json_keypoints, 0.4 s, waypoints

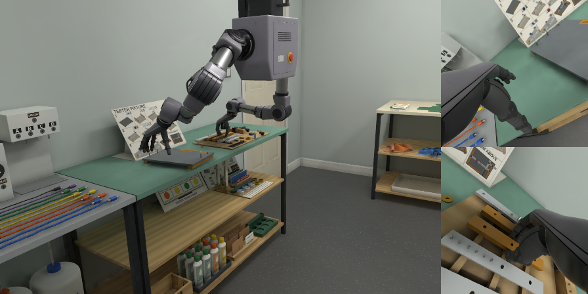R 481 -313 40, 1 0 -100, 100 0 1, 27, tips 15 25 125, 22 69 125, 5 66 124, -11 40 67, -27 38 59. L 321 389 133, 0 0 -100, -100 0 0, 96, tips 15 12 123, 26 -105 124, 5 -106 125, -16 -106 122, -40 -102 103. Base. Camera -791 1448 541, 57 -78 -26, -81 -58 -4
{"right": {"points": [479.8, -312.2, 160.1, 457.3, -312.8, 39.9, 504.7, -312.6, 40.4], "thumb": [15.2, 24.9, 124.6], "index": [22.4, 68.8, 125.2], "middle": [5.0, 65.7, 123.9], "ring": [-11.3, 40.1, 66.5], "little": [-27.1, 37.6, 59.0]}, "left": {"points": [320.5, 389.5, 253.2, 262.5, 389.5, 133.2, 378.5, 389.5, 133.2], "thumb": [15.0, 12.0, 123.1], "index": [25.9, -105.4, 124.4], "middle": [5.0, -106.2, 125.3], "ring": [-16.1, -106.3, 121.7], "little": [-39.7, -102.0, 103.2]}, "base": [0.0, 0.0, 0.000]}

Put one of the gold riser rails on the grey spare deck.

{"right": {"points": [479.8, -312.2, 156.2, 460.6, -312.2, 36.2, 499.2, -312.1, 36.3], "thumb": [15.2, 30.8, 124.6], "index": [22.4, 63.8, 125.2], "middle": [5.0, 63.2, 125.5], "ring": [-11.3, 40.8, 66.0], "little": [-26.9, 37.7, 59.4]}, "left": {"points": [320.5, 389.8, 253.4, 262.4, 389.7, 133.4, 378.4, 389.7, 133.4]}, "base": [-0.1, -0.1, 0.000]}
